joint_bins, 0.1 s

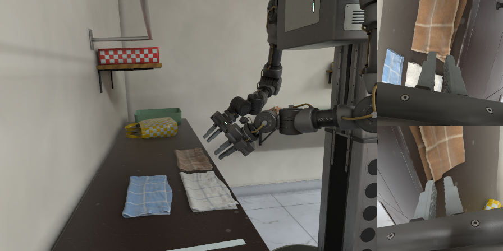R joints -9 30 -46 106 35 -42 -66, 419 -247 858, 75 -1 -66, 66 -1 75, 14. L joints -3 8 -51 94 20 -36 -67, 423 -9 857, 69 -38 -62, -66 1 -75, 14. Torso joints 928. Base. Camera 657 901 1162, -13 -97 -20, -99 14 -4

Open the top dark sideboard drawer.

127 129 128 130 129 127 127 32 127 128 128 129 128 128 128 32 128 128 128 128
